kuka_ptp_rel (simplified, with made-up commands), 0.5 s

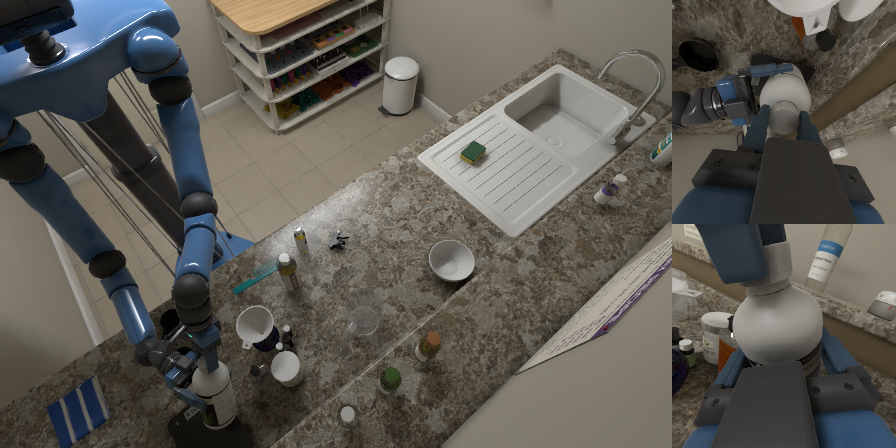R joints 2 24 67 91 -30 -119, 777 -128 168, 88 47 2, 40 -78 47, 89. L joints -23 56 61 10 -89 127, 734 -97 253, 36 -34 -87, 92 27 28, 41. Torso joints 761. Base. Camera 1105 78 1215, -43 28 -86, 60 80 -4

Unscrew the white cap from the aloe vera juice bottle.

R: PTP_REL {A1 -0.01, A2 -0.03, A3 0.06, A4 -0.07, A5 0.01, A6 0.07}
R: GRIP(83.1)
L: PTP_REL {A1 0.20, A2 -0.69, A3 5.42, A4 -0.09, A5 -4.50, A6 -3.35}
L: GRIP(35.4)
